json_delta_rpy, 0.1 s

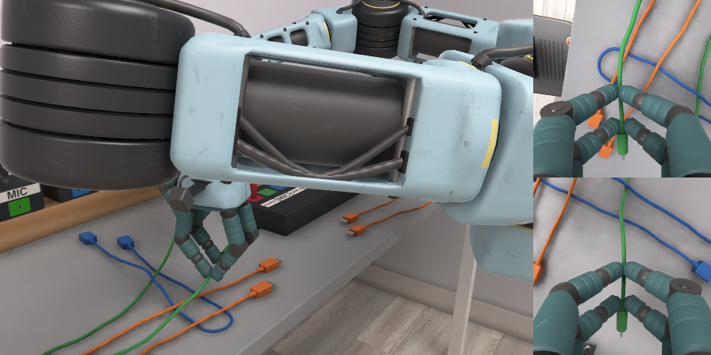R 520 37 72, -5 28 -96, 98 20 1, 0, tips 19 -5 130, 19 9 130, -19 9 129, -19 -8 129. L 403 142 68, 0 0 -100, 99 16 0, 0, tips 18 4 129, 19 -10 131, -19 -8 129, -19 9 129. Base. Camera 74 603 369, 46 -83 -32, -87 -49 0

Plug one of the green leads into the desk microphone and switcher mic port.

{"right": {"position": {"x": 0.4, "y": 2.4, "z": 10.4}, "rotation": {"roll": 0.9, "pitch": -4.0, "yaw": 6.2}}, "left": {"position": {"x": 0.8, "y": 6.8, "z": 15.7}, "rotation": {"roll": 0.0, "pitch": 0.0, "yaw": 1.6}}}
